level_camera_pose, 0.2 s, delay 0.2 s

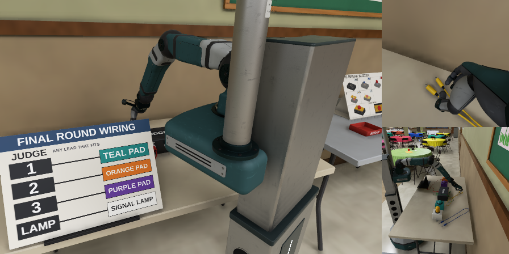R -304 540 1193, -33 94 -8, -17 2 99, 11, tips 18 29 107, 17 66 108, 7 44 74. Base. Camera 583, 2 41 91, 100 -4 0
R424635548467594492483502599011t500500500i500500500m500500500 B500500500

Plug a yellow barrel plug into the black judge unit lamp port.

R423636549467594494481500598011
